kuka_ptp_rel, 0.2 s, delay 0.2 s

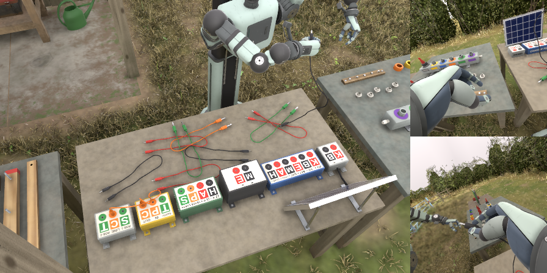R joints 147 25 18 82 -69 -40 48, 449 -34 496, -60 73 -32, 77 64 2, 1, tips 12 29 105, 15 49 106, 5 37 53, -9 36 47. L joints 169 20 -68 127 -56 -24 -23, 346 375 251, 6 -54 -84, -99 -12 0, 14, tips 13 -20 104, 13 -58 105, 6 -37 62, -9 -34 55. Torso joints 714. Base. Camera 1060 -895 1238, -49 31 -81, 54 84 0

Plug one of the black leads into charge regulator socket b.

R: PTP_REL {A1 -1.40, A2 -2.78, A3 -2.68, A4 -2.11, A5 -0.46, A6 -2.19, A7 -6.57}
R: GRIP(0.0)
L: GRIP(14.0)
